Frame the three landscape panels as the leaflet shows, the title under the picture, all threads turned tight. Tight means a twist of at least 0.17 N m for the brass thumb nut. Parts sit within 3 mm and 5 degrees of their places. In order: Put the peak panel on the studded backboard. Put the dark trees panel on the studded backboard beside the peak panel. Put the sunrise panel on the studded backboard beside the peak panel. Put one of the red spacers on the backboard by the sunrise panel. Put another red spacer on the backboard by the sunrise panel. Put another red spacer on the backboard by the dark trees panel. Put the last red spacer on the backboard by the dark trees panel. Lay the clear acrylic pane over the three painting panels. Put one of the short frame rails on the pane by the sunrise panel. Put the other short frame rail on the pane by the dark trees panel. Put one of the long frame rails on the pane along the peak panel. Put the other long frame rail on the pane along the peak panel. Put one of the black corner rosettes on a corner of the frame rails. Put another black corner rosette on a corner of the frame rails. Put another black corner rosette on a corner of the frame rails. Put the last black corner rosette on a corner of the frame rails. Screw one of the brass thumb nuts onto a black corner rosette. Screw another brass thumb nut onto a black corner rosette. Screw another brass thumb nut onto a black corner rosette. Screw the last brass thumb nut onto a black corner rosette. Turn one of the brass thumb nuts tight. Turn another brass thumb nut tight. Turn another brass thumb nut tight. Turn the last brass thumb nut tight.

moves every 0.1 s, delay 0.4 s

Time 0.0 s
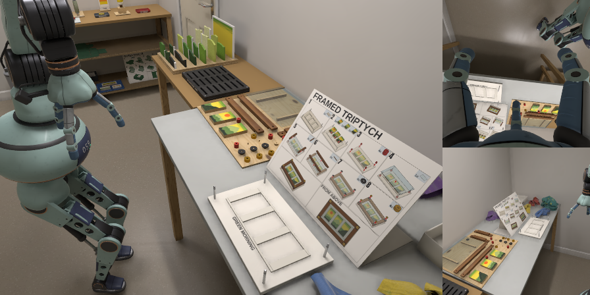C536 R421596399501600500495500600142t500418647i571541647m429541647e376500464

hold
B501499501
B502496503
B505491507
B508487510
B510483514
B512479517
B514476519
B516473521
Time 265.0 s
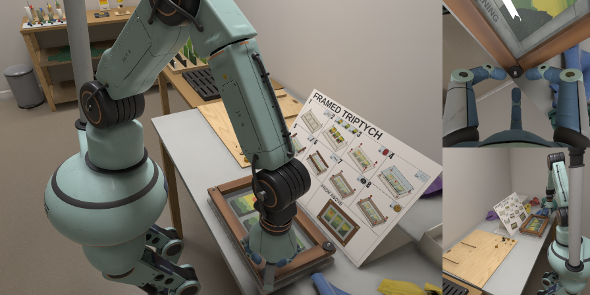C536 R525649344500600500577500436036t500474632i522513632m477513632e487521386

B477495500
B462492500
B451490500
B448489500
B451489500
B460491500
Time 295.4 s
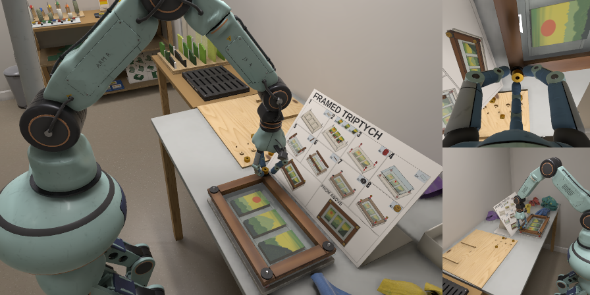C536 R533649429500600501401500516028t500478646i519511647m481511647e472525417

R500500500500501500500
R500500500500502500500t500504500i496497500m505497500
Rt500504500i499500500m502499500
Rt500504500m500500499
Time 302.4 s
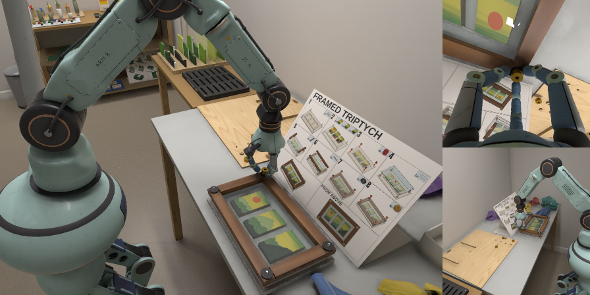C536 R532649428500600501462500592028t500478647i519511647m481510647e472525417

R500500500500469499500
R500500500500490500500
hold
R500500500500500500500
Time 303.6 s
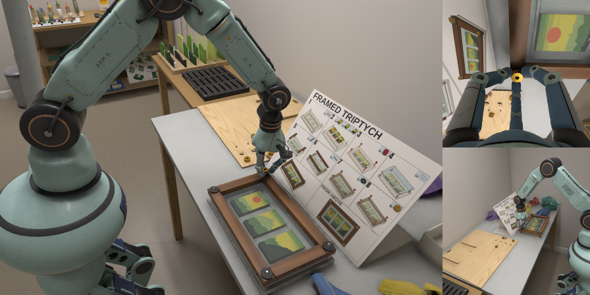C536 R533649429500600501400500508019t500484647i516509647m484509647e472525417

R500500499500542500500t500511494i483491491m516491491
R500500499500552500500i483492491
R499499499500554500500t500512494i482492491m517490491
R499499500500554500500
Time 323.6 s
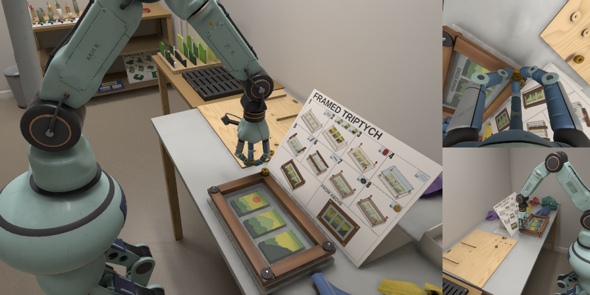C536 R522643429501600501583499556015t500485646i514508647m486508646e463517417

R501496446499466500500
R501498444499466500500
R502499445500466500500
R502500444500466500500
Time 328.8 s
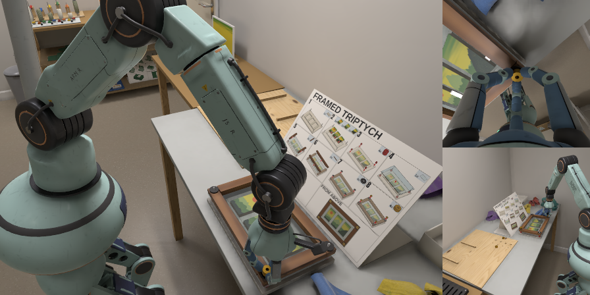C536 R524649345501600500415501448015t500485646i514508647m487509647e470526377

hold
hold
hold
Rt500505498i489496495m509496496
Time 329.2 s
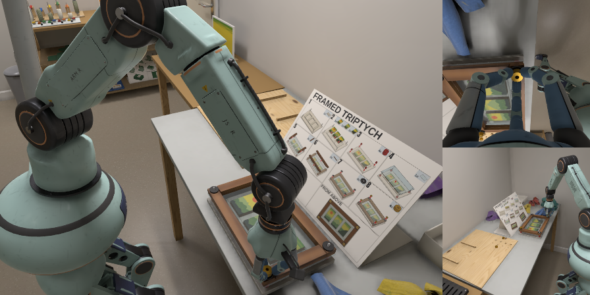C536 R524649345501600500403501526015t500485646i514508647m487509647e470526377

R500500500500499500500t500500501i499500500m501500500
Rt500498500i502501500m498501500
R500500500500495500500t500496500i503502500m497502500
R500500500500477500500t500494499i504503499m495503499
R500500501500458500500
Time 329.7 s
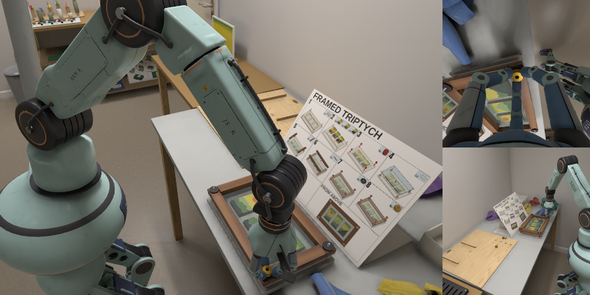C536 R524649345501600500406501534016t500485646i514508647m487509647e471526377

R500500501500449500500m497501500
R500500501500446500500m499500500
R500500500500446500500i500499500
R500500500500445500500i499499500
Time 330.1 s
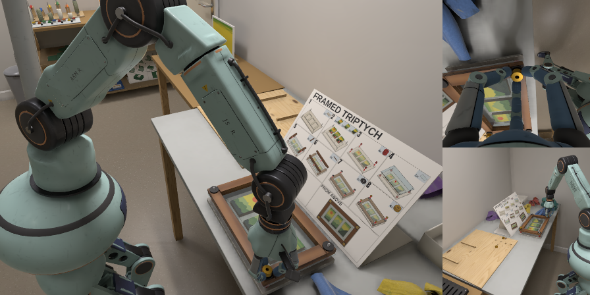C536 R524649345501600500402501519024t500481646i518510647m483510647e470526377

R500500501500445500500t500500501
R499500501500446500500
R499500500500445500500
R499500500500445500500
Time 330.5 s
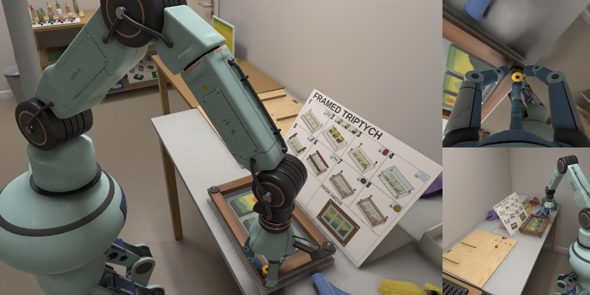C536 R524649345501600500418501443029t500478646i520511647m481511646e471526377

R499500500500445500500
R499500500500445499500
R499501499500445499500
R499500499500445500500
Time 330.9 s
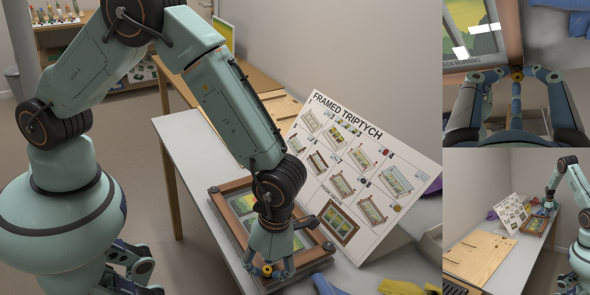C536 R524649346501600500487500401028t500478647i519511647m481511646e470526377

R500500499499445500500
R500500499499445500500
R499500499500446500500
R500500499500445500500
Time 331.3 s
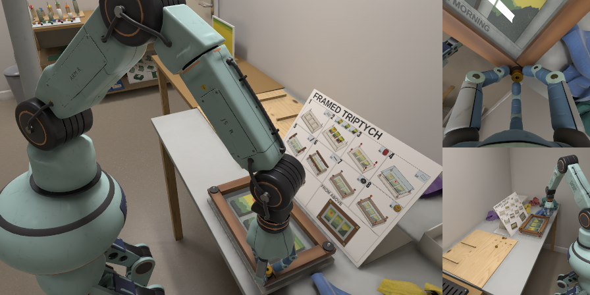C536 R524649345501600500565499424028t500478647i519511647m481511646e470526377

R500501499499445500500
R500501500499445500500
R501500500500445500500
R501500499500445500500
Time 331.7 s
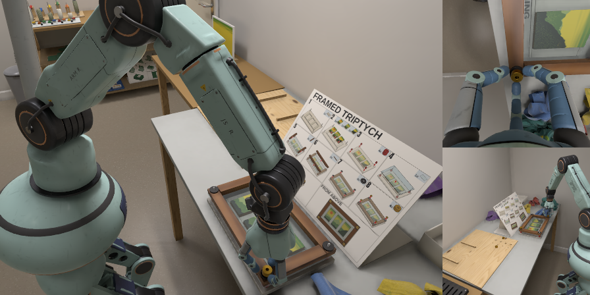C536 R524649345501600500600499496028t500478647i519511647m481511646e470526377

R501500499499445500500
R501500500499446500500
R501500500500445500500
R501500500500445500500
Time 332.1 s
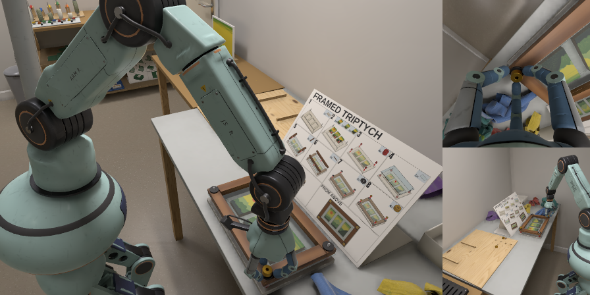C536 R524649345501600500570499572028t500478647i519511647m481511646e470526377

R501500500499445500500
R501499500499449500500
R500499500500469500500
R500500500500489500500
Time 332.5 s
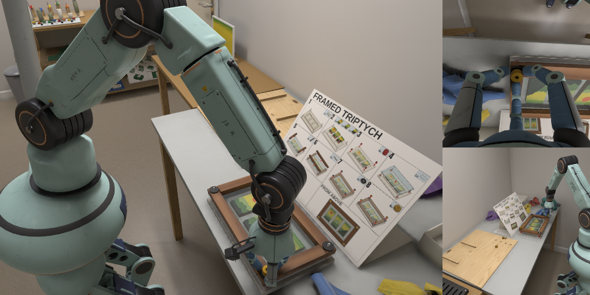C536 R524649345501600500494500600028t500478647i519511647m481511646e471526377

hold
hold
R500500500500501500500t500506500i496498500m504498500
R500500500500502500500
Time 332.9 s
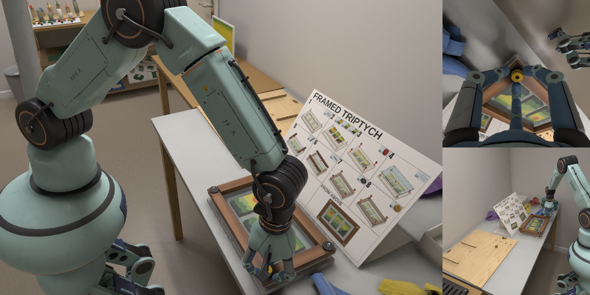C536 R524649345501600500432500573028t500478647i519511647m481511646e471526377

Rt500506500i495498500m504498500
Rt500506500i499500500m504497500
Rt500506500m500499500
R500500500500504500500t500503498i495497498m503498498
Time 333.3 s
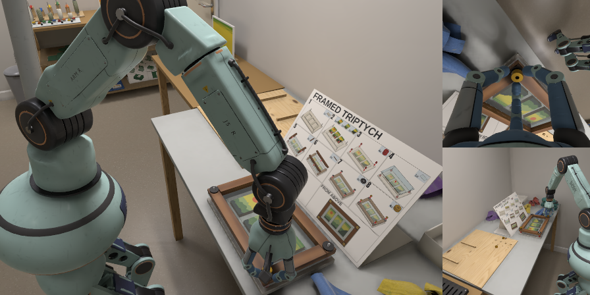C536 R524649345501600500431501572026t500479647i518510647m481511646e471527377

R500500500500522500500t500507496i488493495m509495495
R499500500501542500500t500509494i485492492m513493493
R499500500501552500500i486493493m512493494
R499500500500554500500t500510495i485493492m512492493
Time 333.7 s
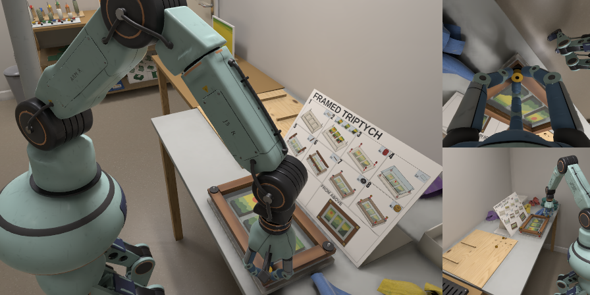C536 R524649345501600500432501573019t500486648i517510647m484509647e471526377

R499500500500555500500t500511494i484492491m514491492
R499500500500555500500t500513494i482492490m515490491
R499500500500555500500
R499499501500555500500
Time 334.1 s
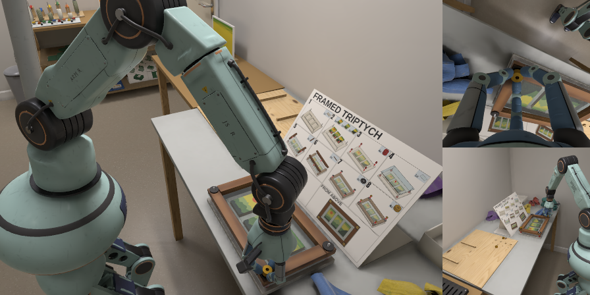C536 R524649344501600501478500598017t500486646i515508647m485509646e471527377

R499499501501555500500
R499500501501555500500
R500500501500555500500
R500499501500555500500
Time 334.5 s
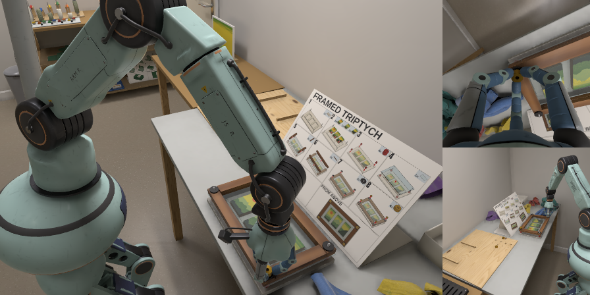C536 R524649344501600500558499582016t500486646i515508646m485509646e470526377

R500499501501555500500
R500500501501555500500
R500500501500554500500
R501499501500555500500
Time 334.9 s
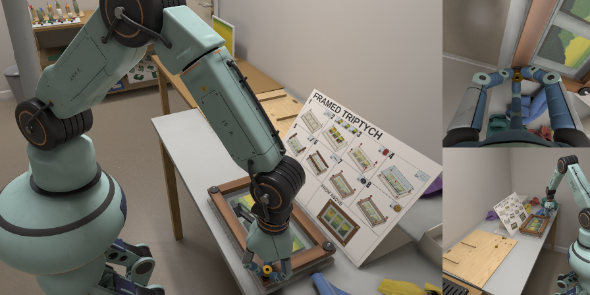C536 R524649345501600500599499512016t500487646i515508646m485509646e470526377

R501499501500555500500
R501500501500555500500m516491491
R501500500500555500500
R501499500501555500500
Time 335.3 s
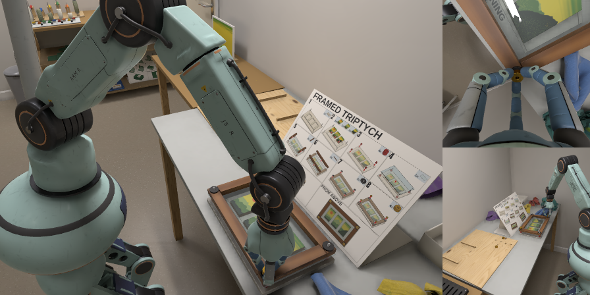C536 R524649345501600500576499435016t500487646i515508647m485509646e470526377

R501499500501555500500
R501500500500555500500
R501500500500554500500
R501499499500555500500
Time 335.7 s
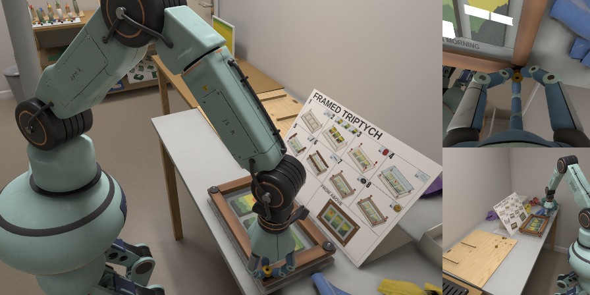C536 R524649345501600500502500400016t500487646i515508646m485509646e471526377

R500499499500556500500
R500500499500555500500
R500500499500555500500
R500499499500552500500
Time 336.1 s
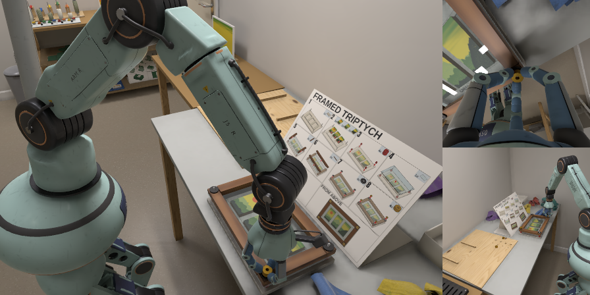C536 R524649345501600500428501430016t500487646i515509647m486509646e471527377

R500499500500532500500
hold
Rt500510495i484494492m513493493
R500500500500500500500t500508496i487495494m511494495
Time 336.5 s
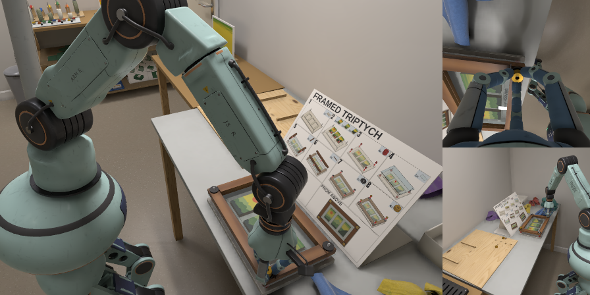C536 R525649345501600500400501507016t500487646i515508647m486509646e471527377

Rt500506497i490496495m508495496
R500499500500499500500t500502499i496498499m503498499
R500500500500498500500t500499500i501500500m499500500
R500500500t500497500i502501500m497501500
R500500500500496500500t500495500i504502500m496502500
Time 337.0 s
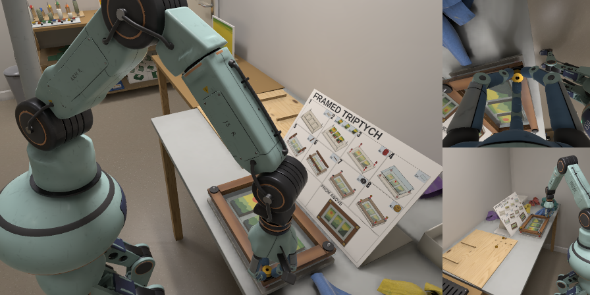C536 R525649345501600500406501535016t500487646i515509647m485510646e471527377

R500500500500478500500t500493500i504503500m495502500
R500500501500458500500t500495500i502501500m498501500
R500500501500448500500
R500500501500446500500m501499500
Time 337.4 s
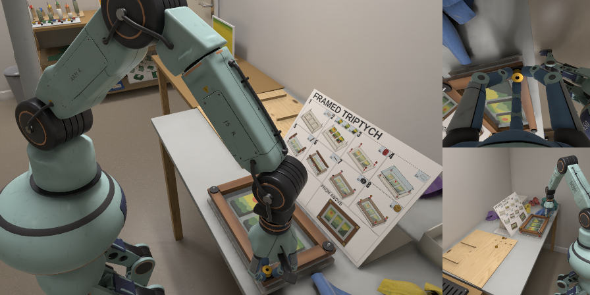C536 R525649345501600500405501533021t500484647i517510647m483510646e471527377

R499500501500446500500i499500500
R499500501500444500500
R499500501500445500500
R499500500500445500500
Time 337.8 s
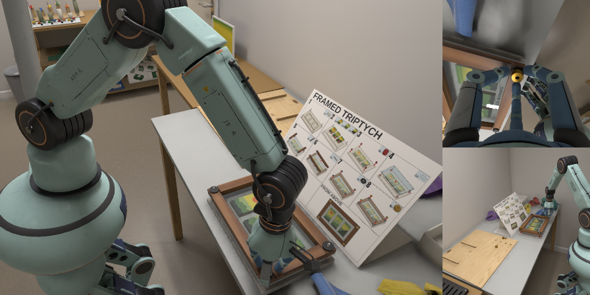C536 R525649345501600500404501471029t500478647i520511647m480512646e471527377

R499500500500445499500
R499500500500446499500
R499500500499445500500
R499500500499444500500
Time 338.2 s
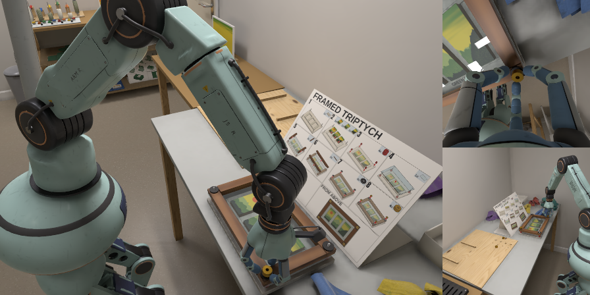C536 R524649345500600500458501409028t500478647i519511647m481511646e471526377

R500500500500445500500
R500500499500446500500
R499501499500445500500
R499500499500446500500
